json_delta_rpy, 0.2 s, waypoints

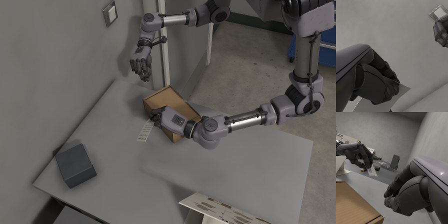R 417 -93 158, 5 66 -75, 53 62 58, 0, tips 15 41 124, 21 51 125, 5 49 125, -12 41 60, -27 39 55. L 432 123 161, 65 -51 -57, -41 39 -82, 0, tips 15 -42 123, 21 -52 125, 5 -53 124, -12 -43 56, -28 -40 51. Base. Camera 508 776 1012, -12 -61 -78, -97 25 -5

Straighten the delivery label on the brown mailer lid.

{"right": {"position": {"x": -4.2, "y": 13.4, "z": -6.1}, "rotation": {"roll": -1.0, "pitch": -2.9, "yaw": 7.0}, "thumb": {"thumb_x": 0.5, "thumb_y": 3.0, "thumb_z": -0.9}, "index": {"index_x": 0.0, "index_y": -2.6, "index_z": -0.7}, "middle": {"middle_x": 0.0, "middle_y": -0.4, "middle_z": -0.9}, "ring": {"ring_x": 0.1, "ring_y": -0.2, "ring_z": -0.7}, "little": {"little_x": 0.3, "little_y": -0.6, "little_z": -0.4}}, "left": {"position": {"x": -33.7, "y": -45.6, "z": -2.8}, "rotation": {"roll": 2.4, "pitch": -2.6, "yaw": -7.1}, "thumb": {"thumb_x": 2.8, "thumb_y": -13.4, "thumb_z": -5.2}, "index": {"index_x": -1.0, "index_y": 10.7, "index_z": -4.8}, "middle": {"middle_x": 0.0, "middle_y": 6.6, "middle_z": -3.7}, "ring": {"ring_x": 0.2, "ring_y": 0.9, "ring_z": -0.1}, "little": {"little_x": 0.4, "little_y": 0.9, "little_z": 0.9}}, "base": {"forward": 0.1, "left": 0.0, "turn_left": 0.0}}
